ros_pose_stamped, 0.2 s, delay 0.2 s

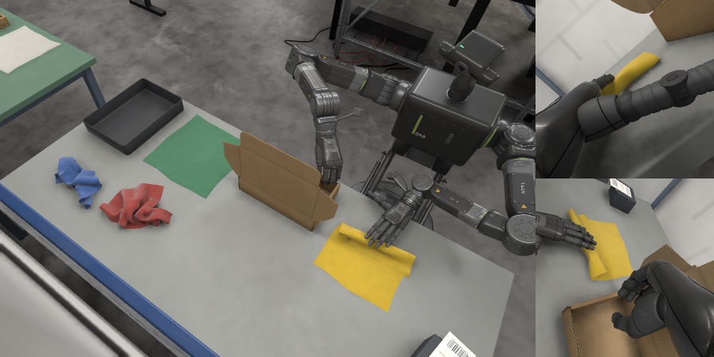R 494 -222 1004, 0 0 -100, 71 70 0, 25, tips 15 27 124, 21 67 125, 4 67 125, -13 67 121, -28 69 109. L 479 -9 811, 49 -11 -86, -84 18 -50, 96, tips 123 -3 33, 26 -140 101, 4 -147 109, -16 -139 103, -38 -120 89. Base. Camera 1171 -32 1883, -51 -31 -80, -55 83 3
right_pose: {position: {x: 0.4936, y: -0.2216, z: 1.0042}, orientation: {x: 0.385, y: 0.923, z: 0.000, w: 0.001}}
right_gripper: {position: 0.0252}
right_thumb: {thumb_x: 0.0150, thumb_y: 0.0268, thumb_z: 0.1241}
right_index: {index_x: 0.0208, index_y: 0.0669, index_z: 0.1255}
right_middle: {middle_x: 0.0041, middle_y: 0.0671, middle_z: 0.1252}
right_ring: {ring_x: -0.0128, ring_y: 0.0673, ring_z: 0.1214}
right_little: {little_x: -0.0277, little_y: 0.0691, little_z: 0.1090}
left_pose: {position: {x: 0.4794, y: -0.0095, z: 0.8113}, orientation: {x: -0.607, y: 0.751, z: -0.203, w: 0.164}}
left_gripper: {position: 0.0960}
left_thumb: {thumb_x: 0.1226, thumb_y: -0.0032, thumb_z: 0.0330}
left_index: {index_x: 0.0256, index_y: -0.1398, index_z: 0.1014}
left_middle: {middle_x: 0.0043, middle_y: -0.1466, middle_z: 0.1086}
left_ring: {ring_x: -0.0164, ring_y: -0.1389, ring_z: 0.1035}
left_little: {little_x: -0.0380, little_y: -0.1201, little_z: 0.0890}
base: {forward: 0.0000, left: 0.0000, turn_left: 0.000}

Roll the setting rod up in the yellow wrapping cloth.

right_pose: {position: {x: 0.4938, y: -0.2217, z: 1.0041}, orientation: {x: 0.385, y: 0.923, z: 0.001, w: 0.001}}
right_gripper: {position: 0.0257}
right_thumb: {thumb_x: 0.0149, thumb_y: 0.0263, thumb_z: 0.1241}
right_index: {index_x: 0.0209, index_y: 0.0673, index_z: 0.1256}
right_middle: {middle_x: 0.0039, middle_y: 0.0679, middle_z: 0.1258}
right_ring: {ring_x: -0.0127, ring_y: 0.0672, ring_z: 0.1211}
right_little: {little_x: -0.0280, little_y: 0.0697, little_z: 0.1094}
left_pose: {position: {x: 0.4998, y: -0.0088, z: 0.8063}, orientation: {x: -0.608, y: 0.753, z: -0.195, w: 0.157}}
left_thumb: {thumb_x: 0.1215, thumb_y: -0.0004, thumb_z: 0.0319}
left_index: {index_x: 0.0245, index_y: -0.1293, index_z: 0.1100}
left_middle: {middle_x: 0.0042, middle_y: -0.1447, middle_z: 0.1101}
left_ring: {ring_x: -0.0164, ring_y: -0.1375, ring_z: 0.1047}
left_little: {little_x: -0.0380, little_y: -0.1203, little_z: 0.0889}
base: {forward: 0.0002, left: 0.0000, turn_left: 0.000}
